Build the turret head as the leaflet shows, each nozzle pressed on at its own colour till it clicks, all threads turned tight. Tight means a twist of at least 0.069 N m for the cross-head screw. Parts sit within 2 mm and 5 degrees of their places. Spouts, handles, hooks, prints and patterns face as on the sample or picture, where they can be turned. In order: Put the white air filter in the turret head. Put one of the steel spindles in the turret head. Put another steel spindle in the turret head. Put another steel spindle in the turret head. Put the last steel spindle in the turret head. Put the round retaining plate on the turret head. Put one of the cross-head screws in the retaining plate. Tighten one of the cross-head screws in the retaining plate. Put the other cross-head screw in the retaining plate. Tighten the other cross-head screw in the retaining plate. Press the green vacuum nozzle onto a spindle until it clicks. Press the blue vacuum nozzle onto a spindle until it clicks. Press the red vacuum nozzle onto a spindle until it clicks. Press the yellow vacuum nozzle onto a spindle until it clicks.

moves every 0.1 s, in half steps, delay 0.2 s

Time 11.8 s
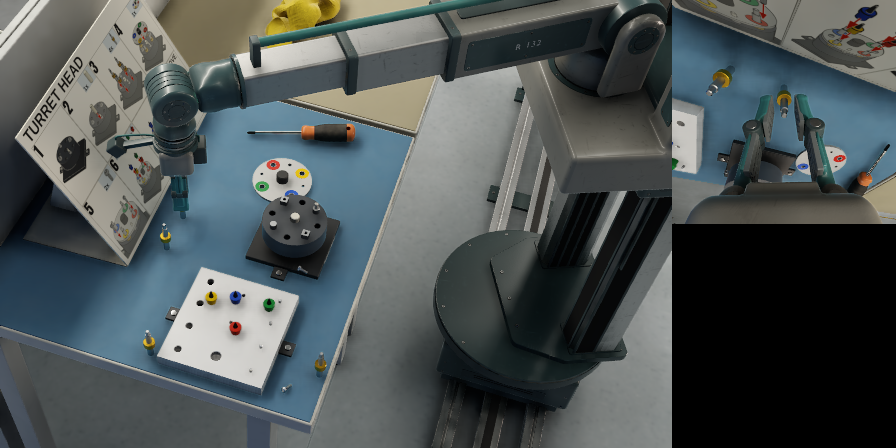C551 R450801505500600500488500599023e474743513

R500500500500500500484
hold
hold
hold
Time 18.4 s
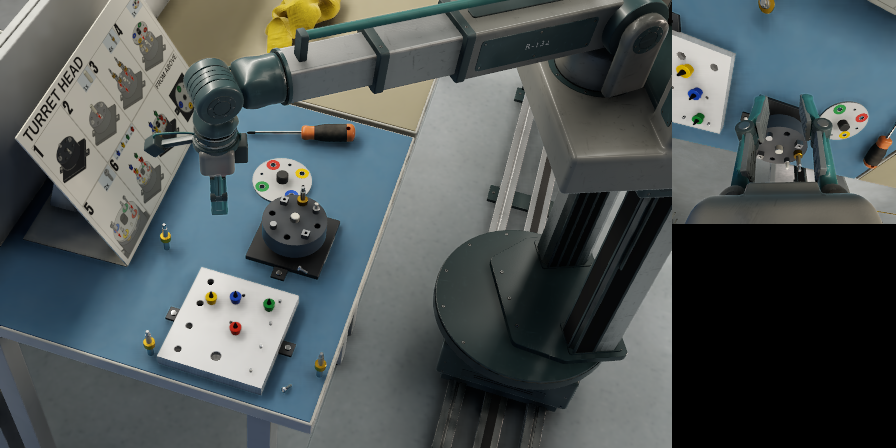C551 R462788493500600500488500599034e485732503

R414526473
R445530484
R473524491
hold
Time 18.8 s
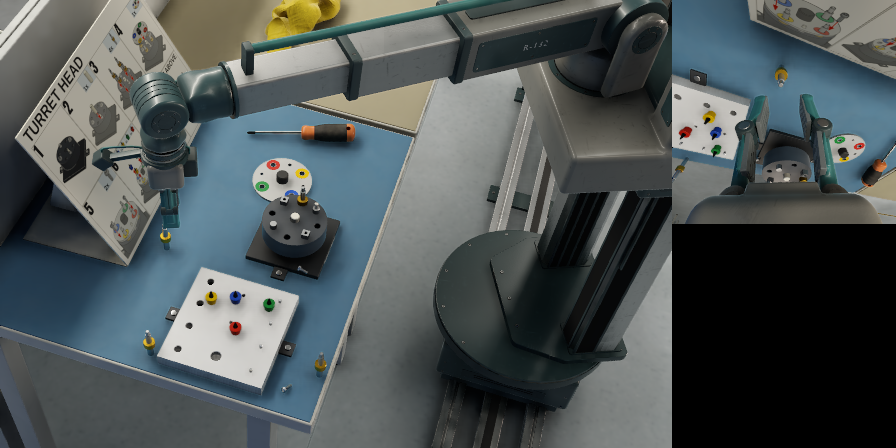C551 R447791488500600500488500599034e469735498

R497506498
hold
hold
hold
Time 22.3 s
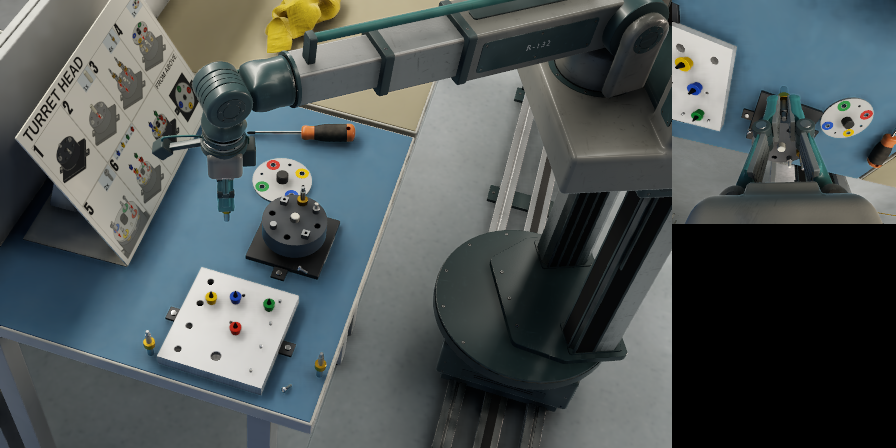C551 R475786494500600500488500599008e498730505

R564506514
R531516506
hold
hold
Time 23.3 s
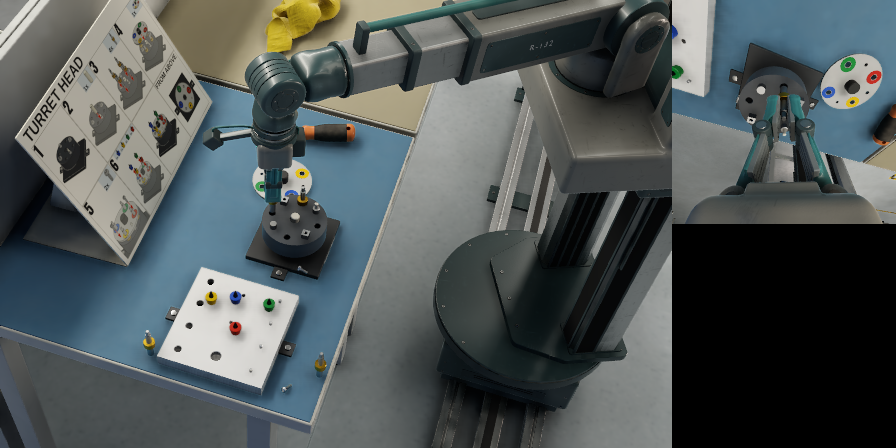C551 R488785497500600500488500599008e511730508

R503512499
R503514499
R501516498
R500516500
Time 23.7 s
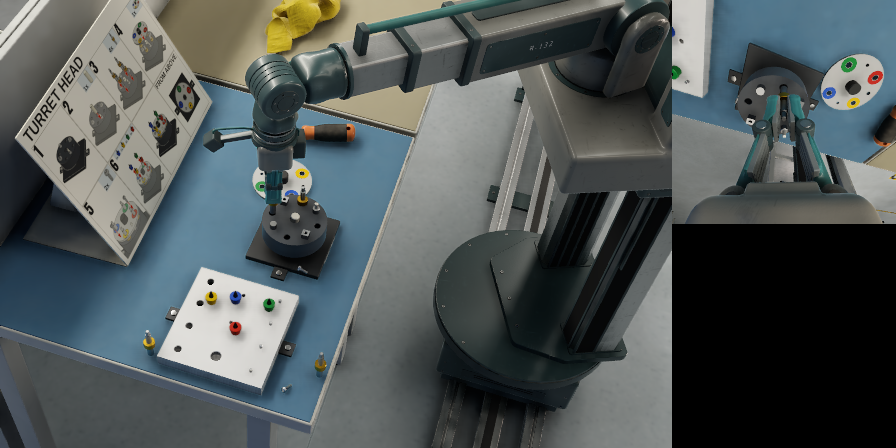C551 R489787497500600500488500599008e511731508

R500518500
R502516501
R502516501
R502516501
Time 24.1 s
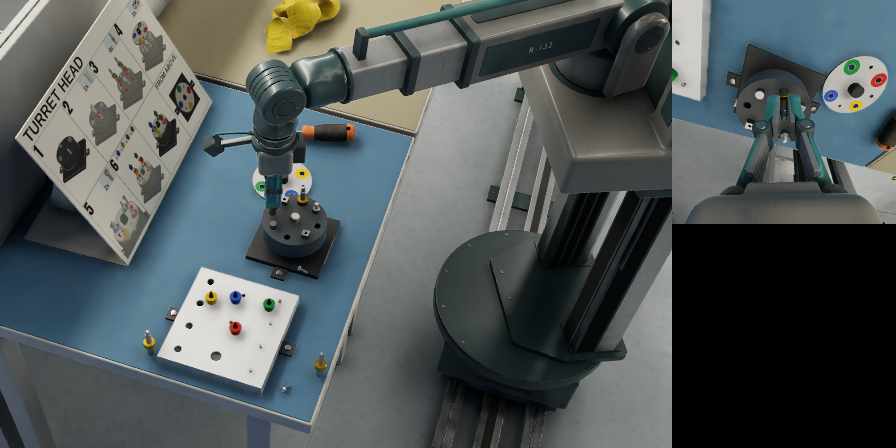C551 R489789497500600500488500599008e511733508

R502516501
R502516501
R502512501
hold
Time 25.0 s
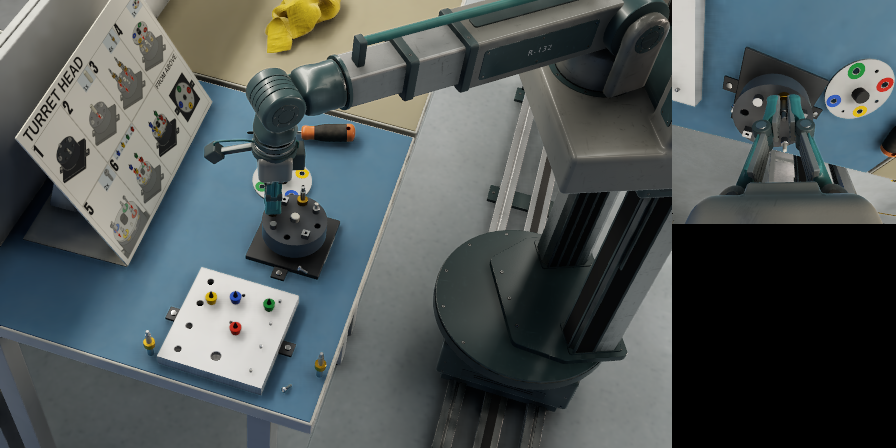C551 R489793497500600500488500599008e511736508

hold
hold
hold
R500484500
R498466496500500500518
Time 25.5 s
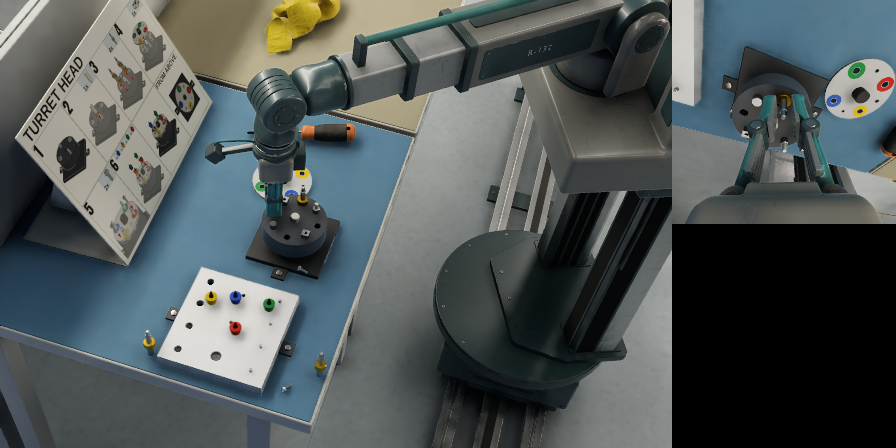C551 R489793497500600500488500599016e512736508

R487446483
R474440464
R454456436
R435480409
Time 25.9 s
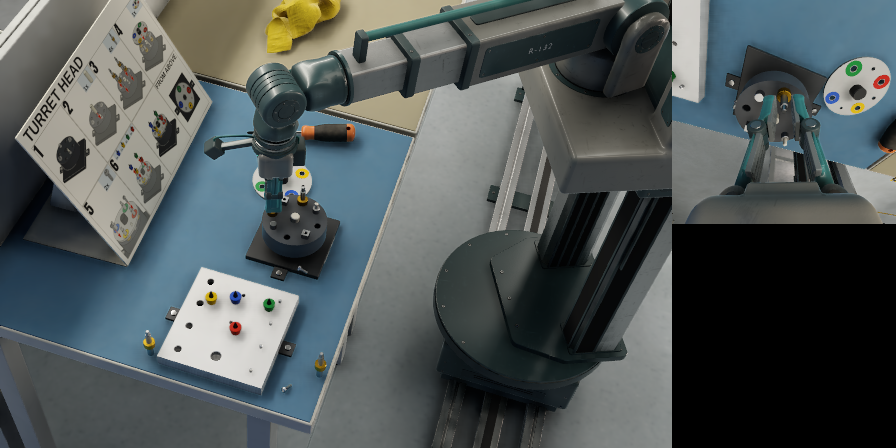C551 R488788496500600500488500599018e510731507

R421500392
R415510384
R413514383
R413514383
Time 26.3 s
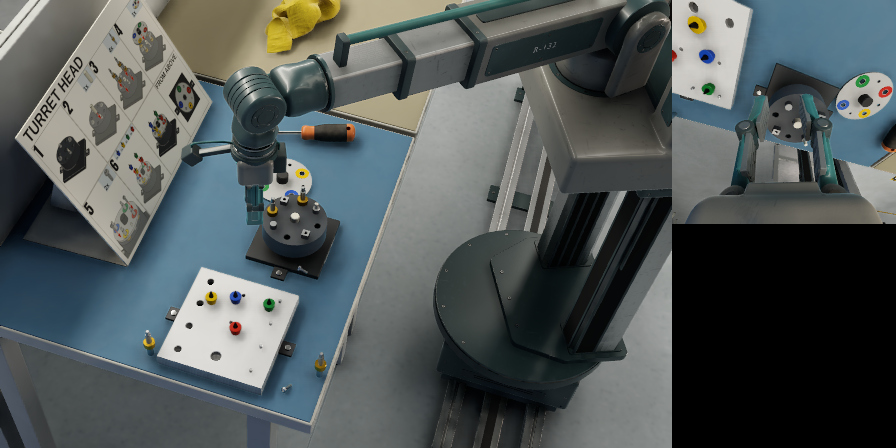C551 R478784483500600500488500599034e498729493

R414514381
R412514380
R412514380
R414514381
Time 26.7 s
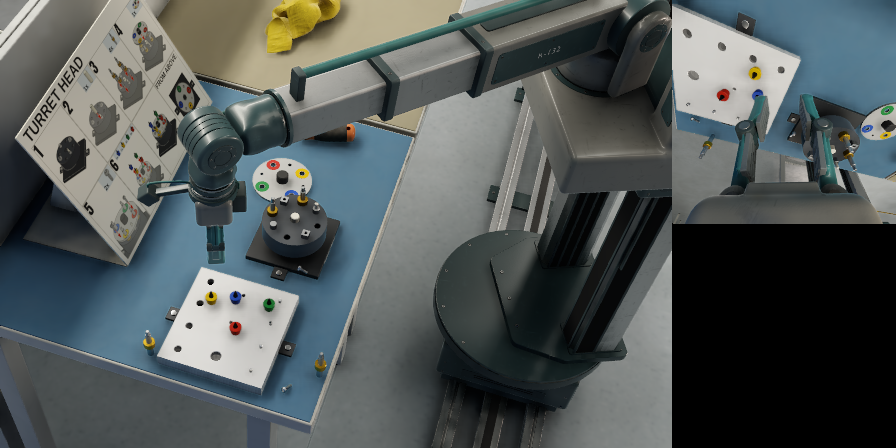C551 R465786465500600500488500599034e484731476

R417516385
R422518395
R442524420
R461530447
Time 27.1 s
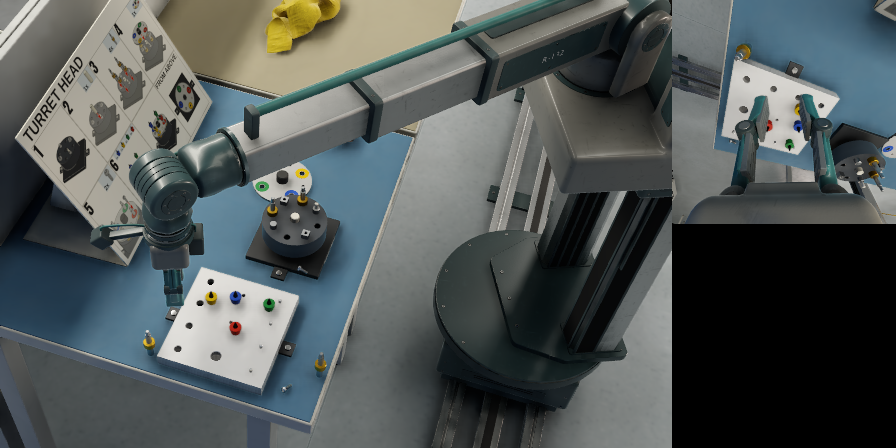C551 R451789446500600500488500599034e470733458

R480524475
R493516489
hold
hold
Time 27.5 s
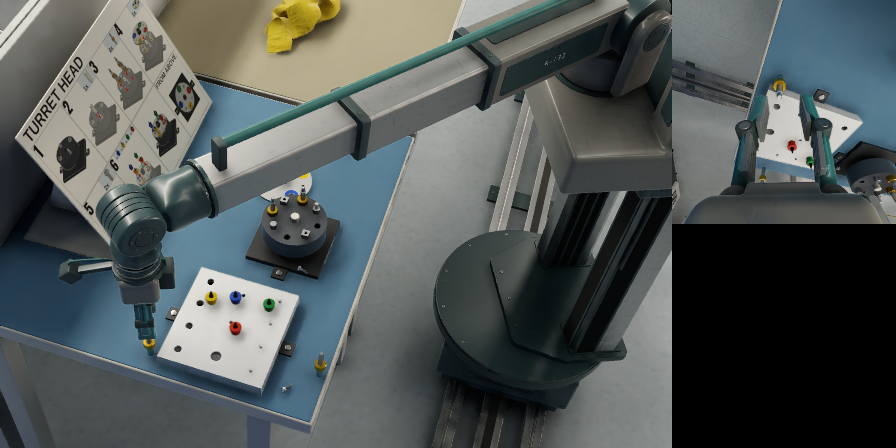C551 R445793438500600500488500599034e465736452

hold
hold
R501508498500500500489
R502518497
R502530497
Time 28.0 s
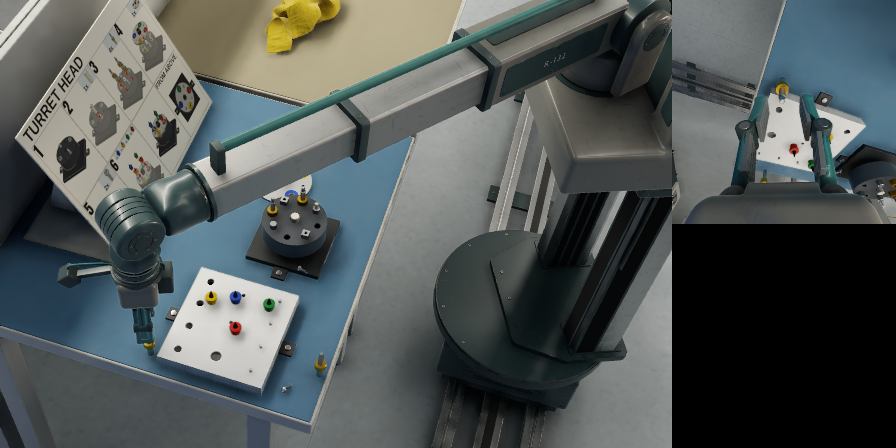C551 R445793438500600500488500599034e466737452

R502538497
R501536498
R500530500
R500520500
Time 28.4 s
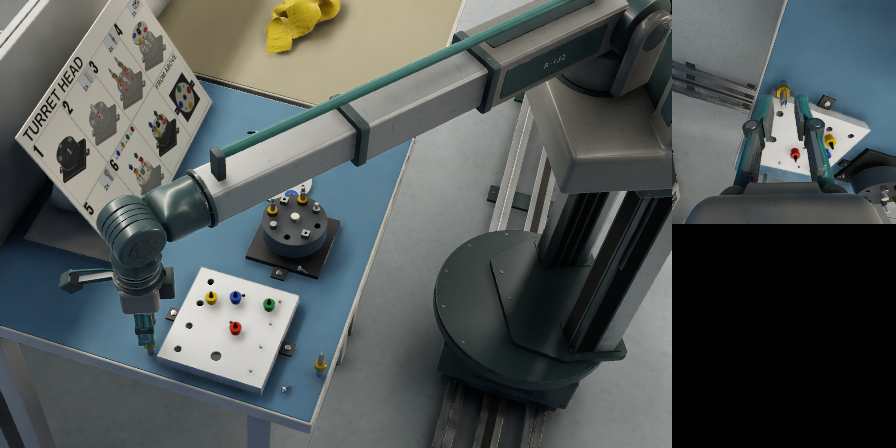C551 R445798437500600500488500599023e466741452

hold
hold
R500502500500500500484
hold
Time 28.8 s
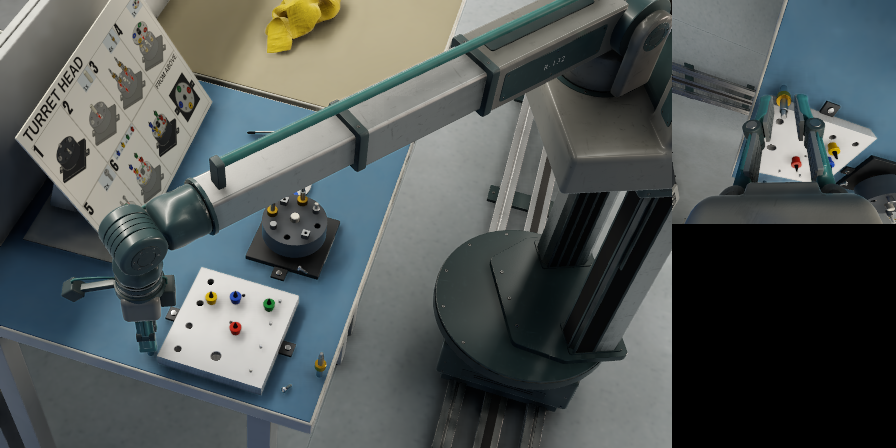C551 R445801437500600500488500599023e466743452

hold
hold
hold
hold
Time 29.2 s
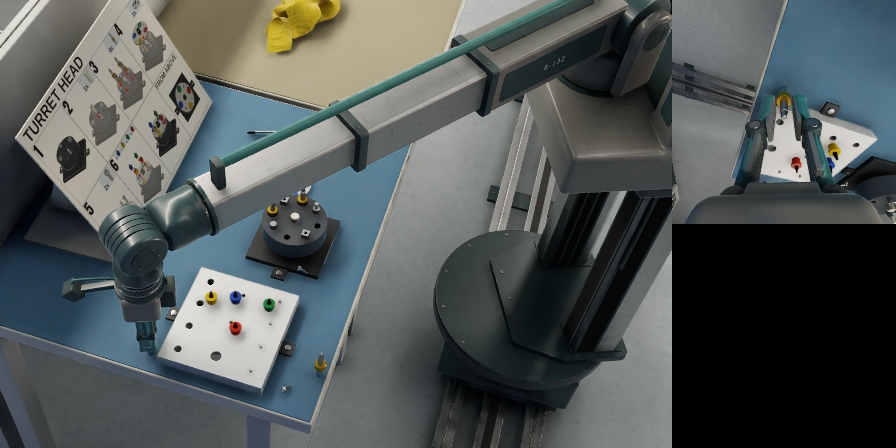C551 R445801437500600500488500599009e466743452

hold
R500500500500500500497
hold
hold
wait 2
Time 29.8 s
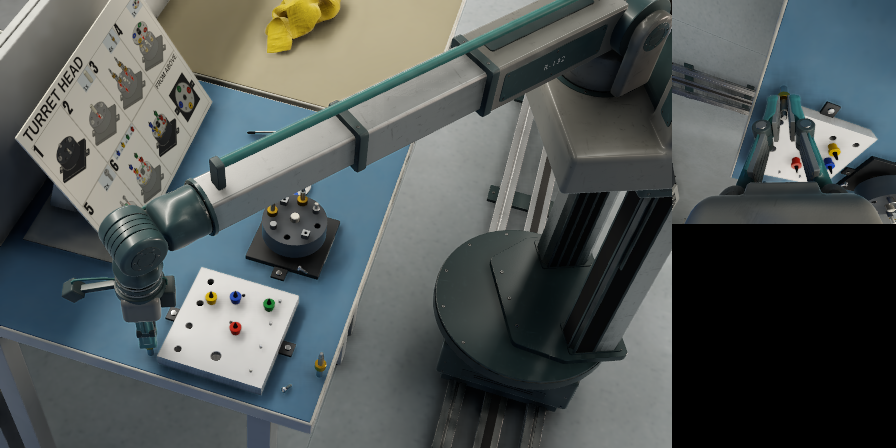C551 R445801437500600500488500599008e466743452

R500486500
R502468504
R516446516
R534434533
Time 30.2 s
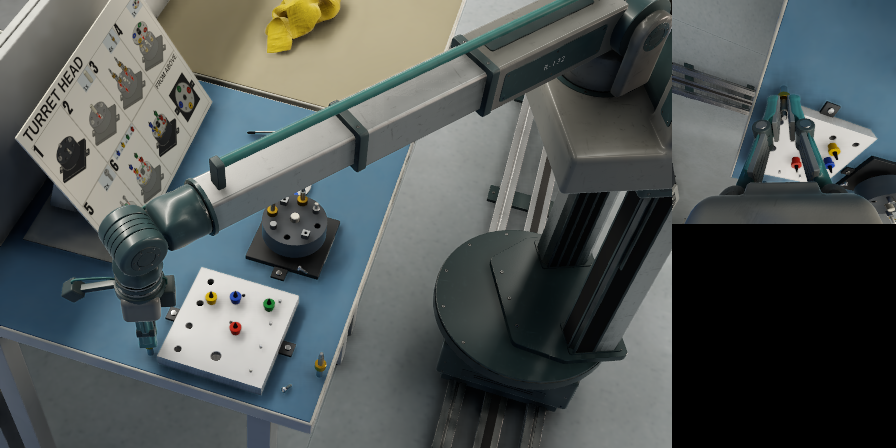C551 R445800437500600500488500599007e466742452

R557438556
R579452576
R591468587
R596476593
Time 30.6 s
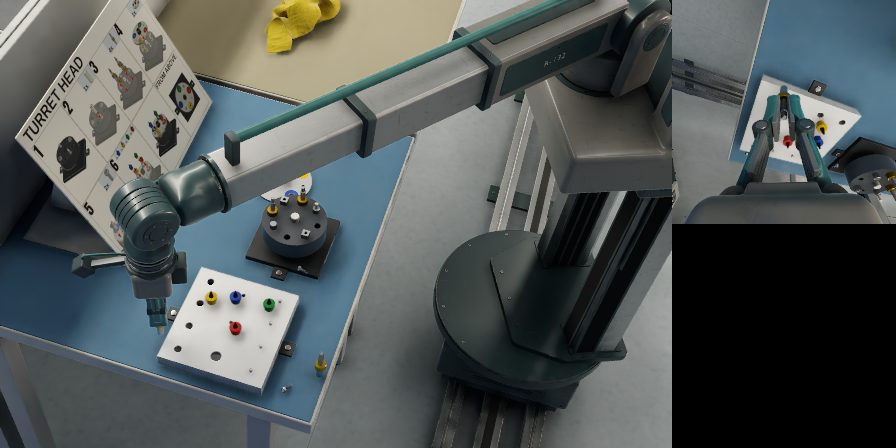C551 R452790444500600500488500599007e473734458

R597478596
R599480597501500498500
R599480597
R598480594
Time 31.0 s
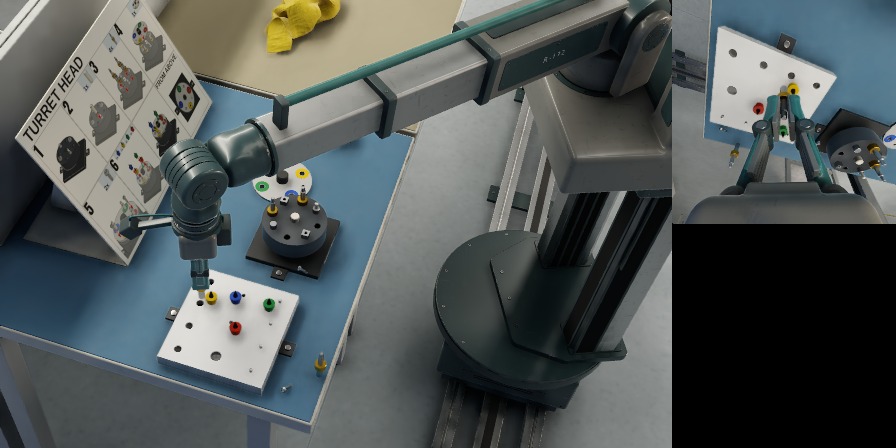C551 R467787459499600500488500599007e488731473

R598480594
R597480596
R595482592
R585488584
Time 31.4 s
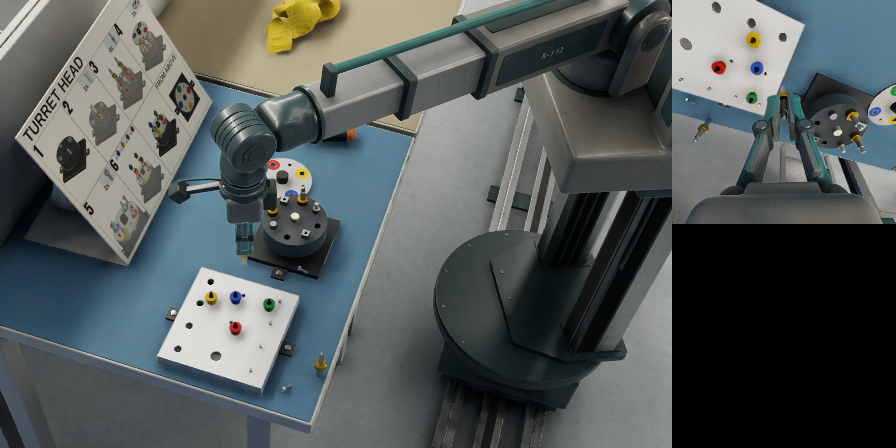C551 R483784473500600500488500599007e504728487

R564504560
R540518539
R519522518
hold
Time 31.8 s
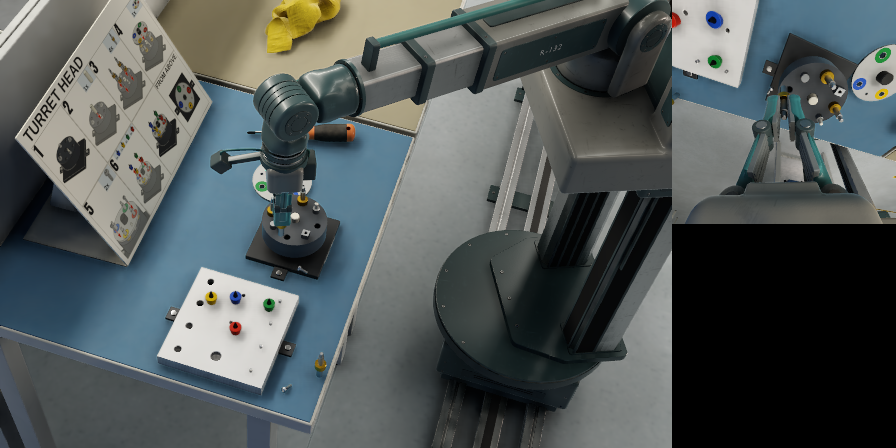C551 R494783484500600500488500599007e515728497

hold
hold
hold
hold
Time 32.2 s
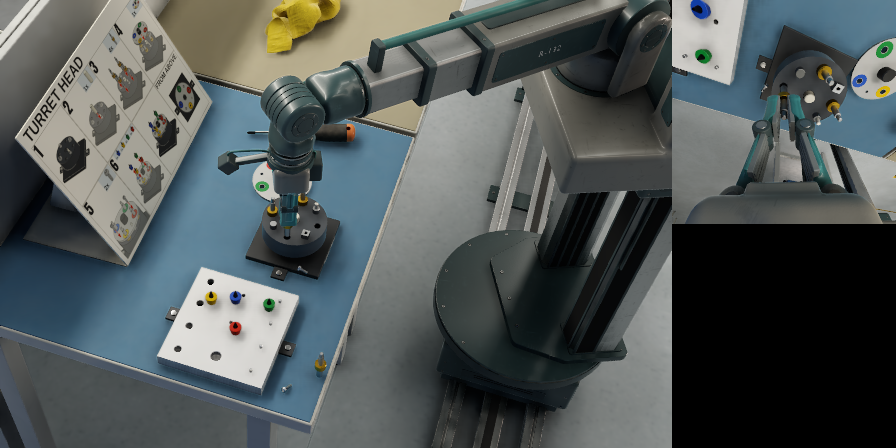C551 R495785485500600500488500599007e516730498

R500504500
R500510500
R500514500
R500514500
R500514500
R500516500
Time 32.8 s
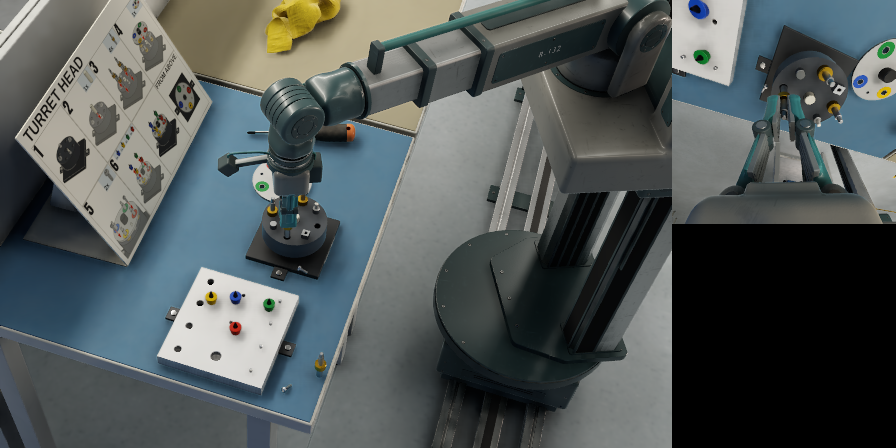C551 R495787485500600500488500599007e516731498

R500516500
R500516500
R500516500
R500516500
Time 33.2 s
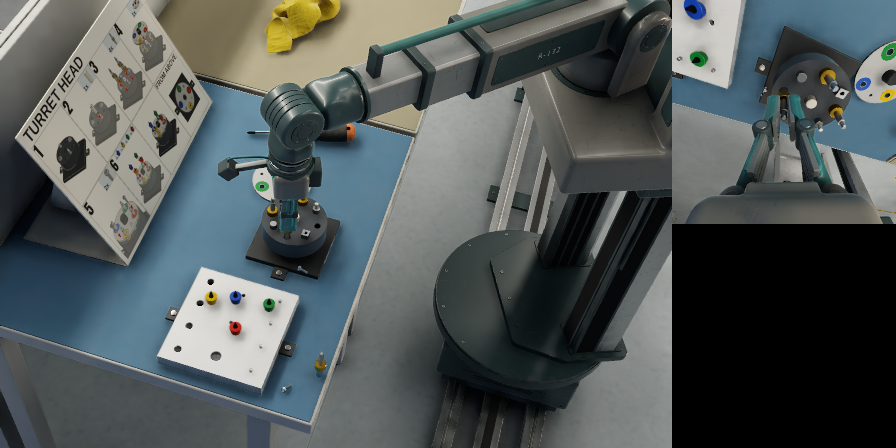C551 R495789485500600500488500599007e516733498

R500516500
R500516500
R500514500
R500510500
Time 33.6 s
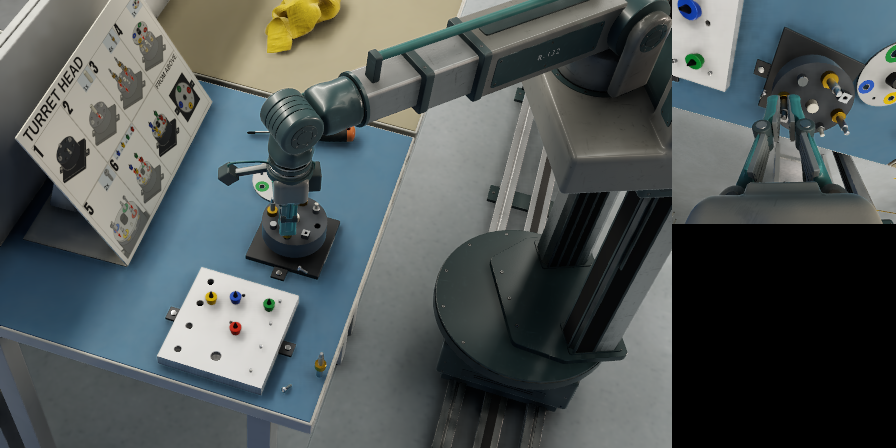C551 R495792485500600500488500599007e516735498

hold
hold
R500504500500500500508
hold
hold
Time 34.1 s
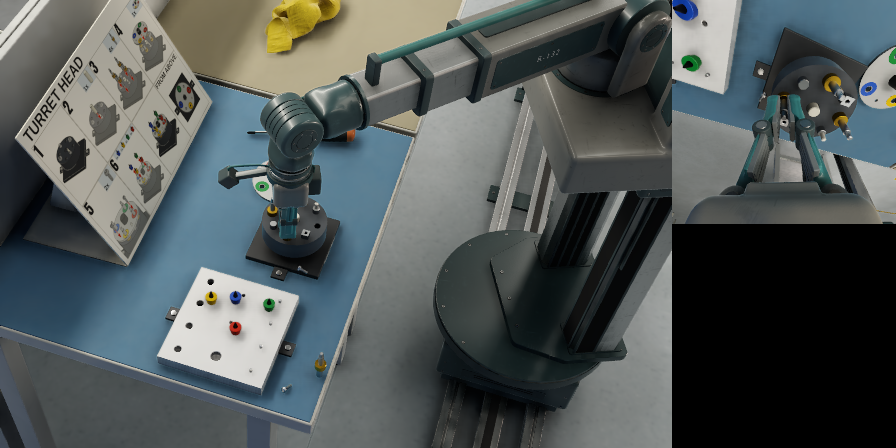C551 R495793485500600500488500599007e516736498

hold
hold
hold
R500484500
R501468498500500500518
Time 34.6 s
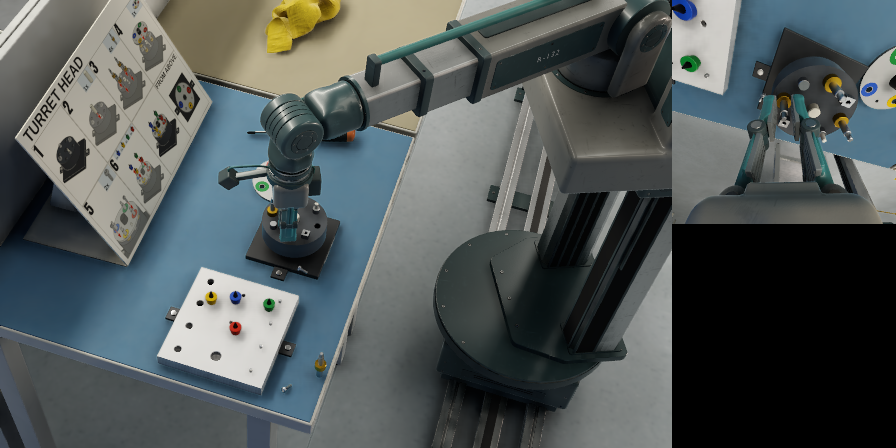C551 R495793485500600500488500599016e516736498

R503448488
R508438470
R516454436
R525480406
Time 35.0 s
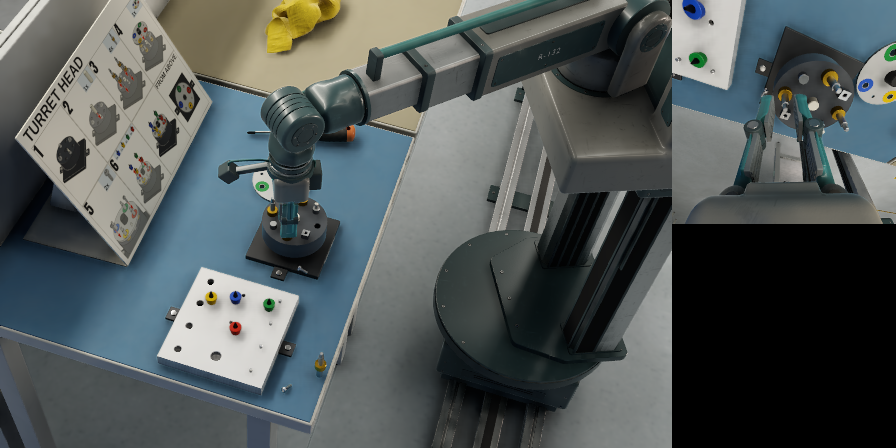C551 R495787484500600500488500599032e517731497

R531502382
R535514372
R537516369
R537516369
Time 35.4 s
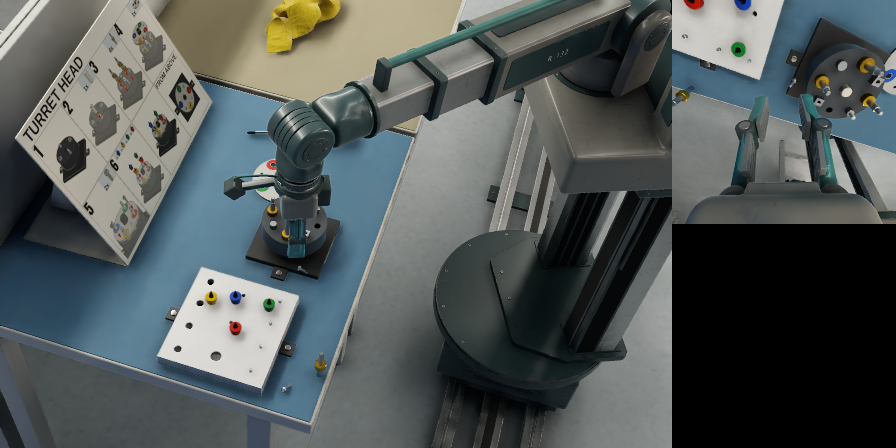C551 R499785468500600500488500599034e519729483

R535516368
R534516369
R534518374
R532520385
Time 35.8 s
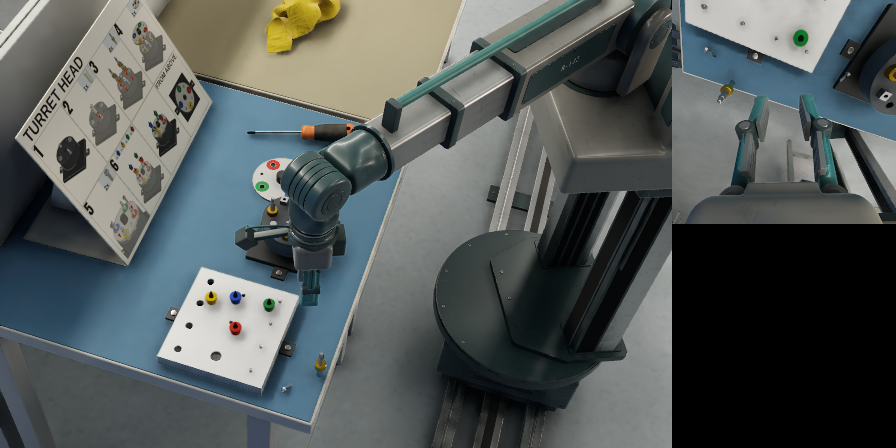C551 R505788447500600501488499599034e523731464

R524526415
R516530445
R506524473
hold
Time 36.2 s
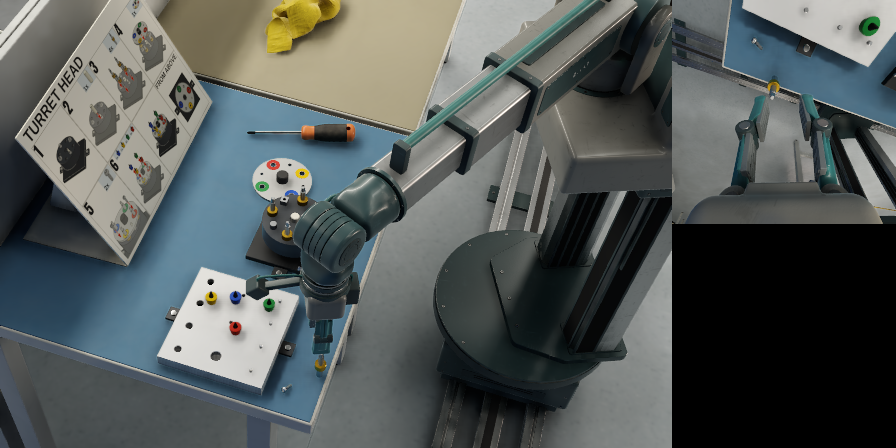C551 R509791432500600501488499599034e525735451

R500506496
hold
R500502500
hold
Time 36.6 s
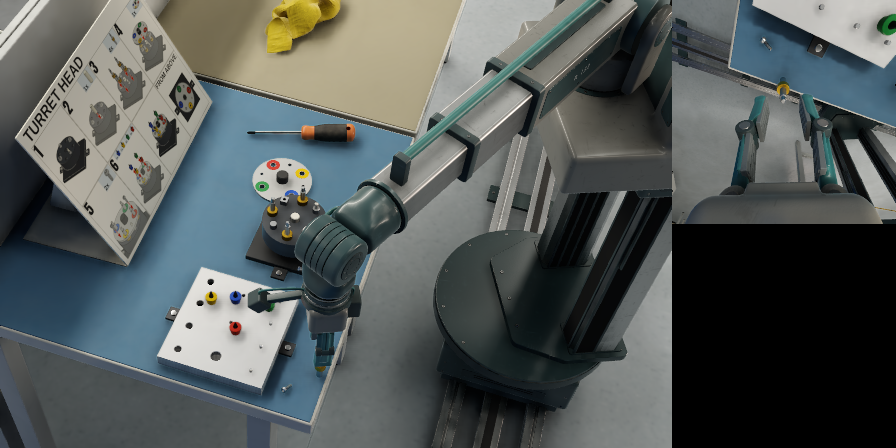C551 R509793431500600500488500599034e526736449

R500502500500500500489
R502510501
R503518499
R503530499
R503538499
R500538500
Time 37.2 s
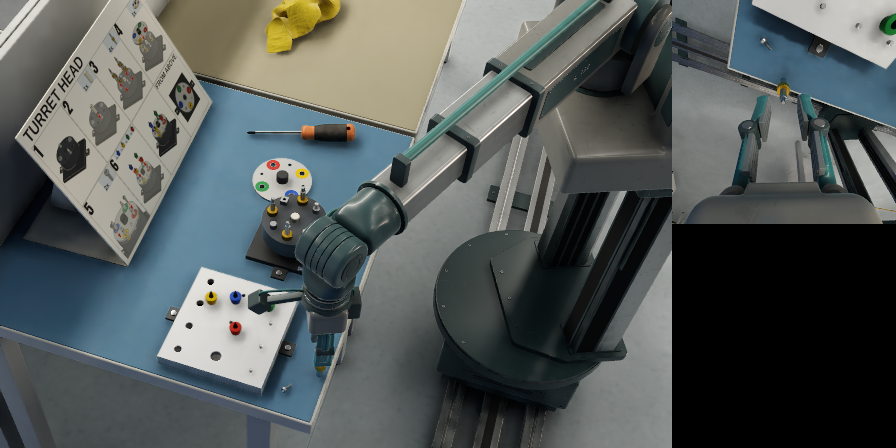C551 R509795431500600500488500599022e526738449

R500532500
R500522500
hold
hold
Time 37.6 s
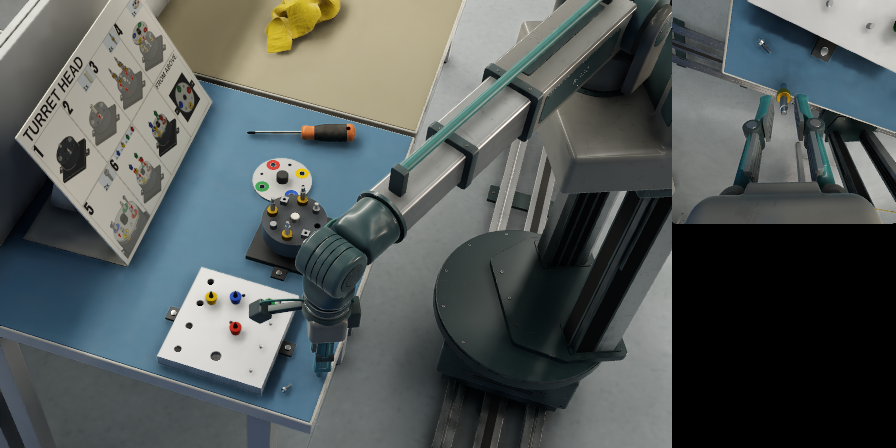C551 R510800430500600500488500599023e526743449

R500500500500500500484
hold
hold
R500500500
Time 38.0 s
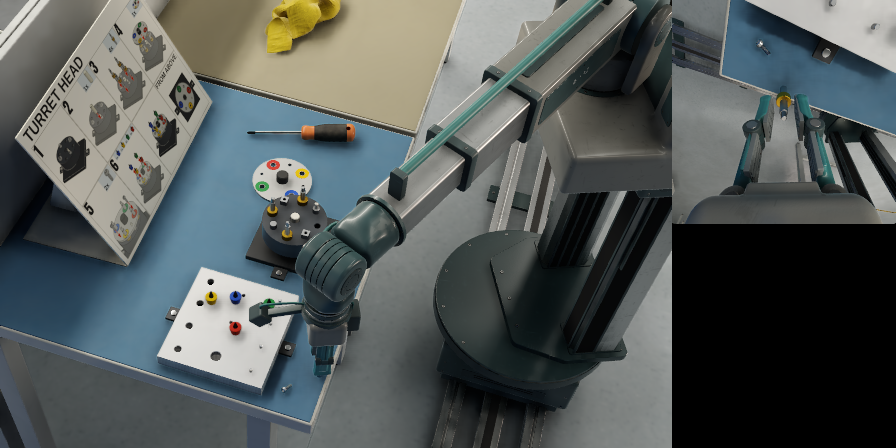C551 R510801430500600500488500599022e526743449

hold
hold
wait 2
R499486502
R499472509
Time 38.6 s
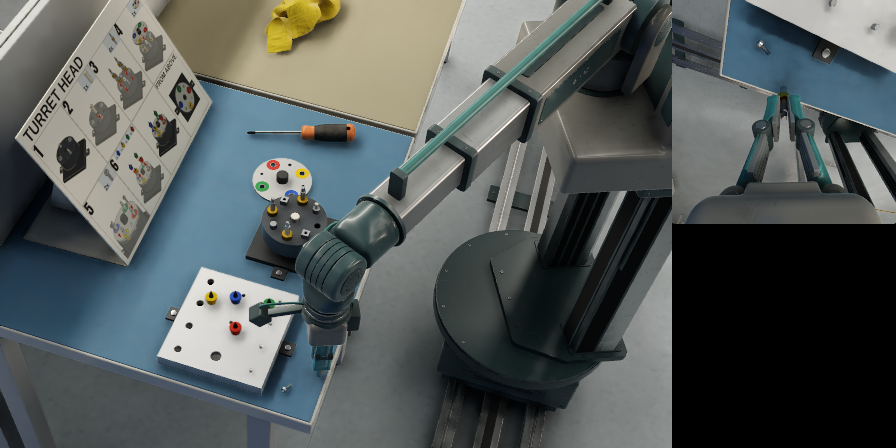C551 R510801430500600500488500599008e526743449

R500460537
R497458570
R495460601
R495462620
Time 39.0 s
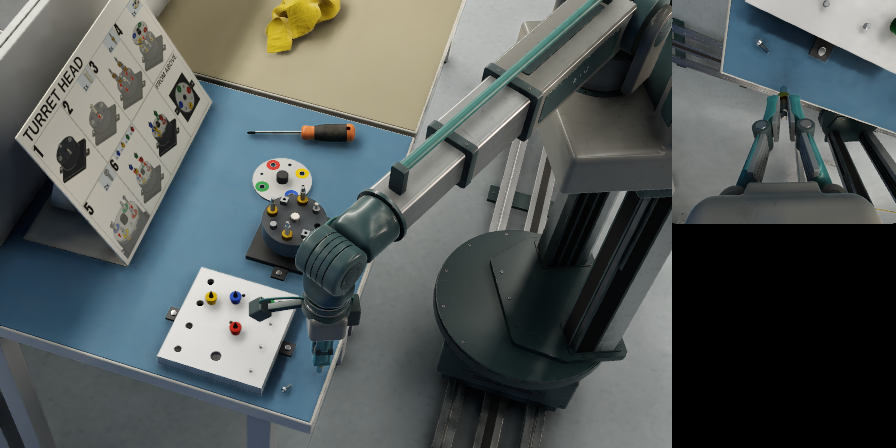C551 R509797433500600500488500599008e526739453

R497464630
R497466632
R495466633
R494466635
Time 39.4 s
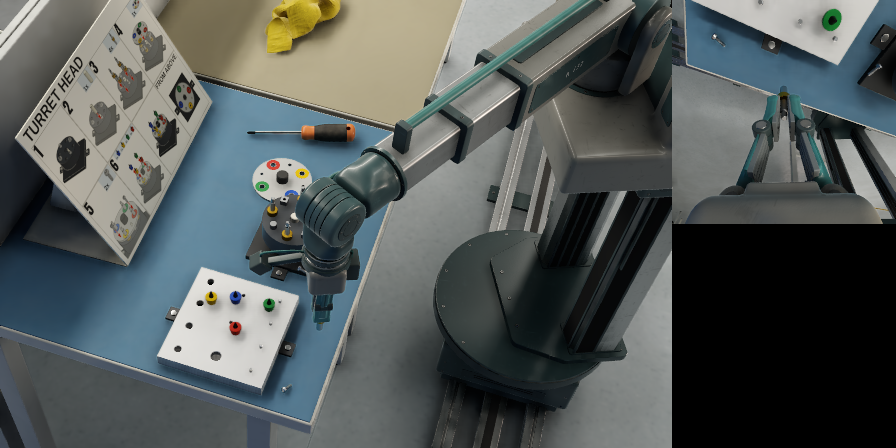C551 R509791451500600500488500599008e527734471

R494466635
R495468633
R495470629
R496476618
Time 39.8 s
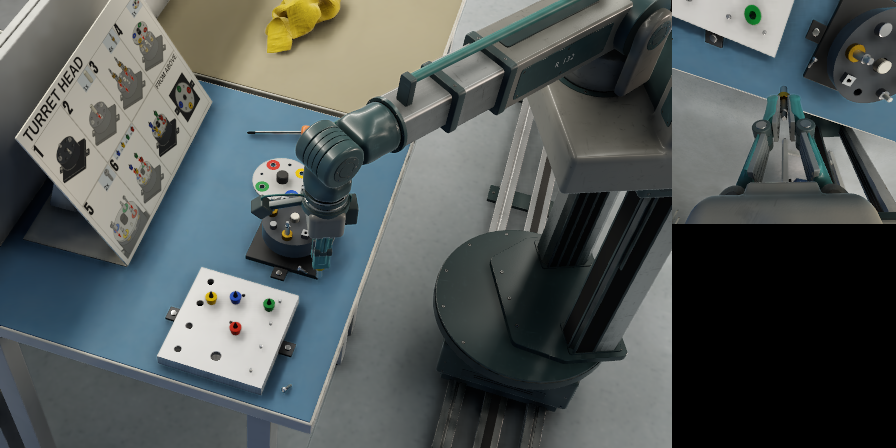C551 R508786472500600500488500599008e528730490

R497496589
R497512556
R498518527
hold
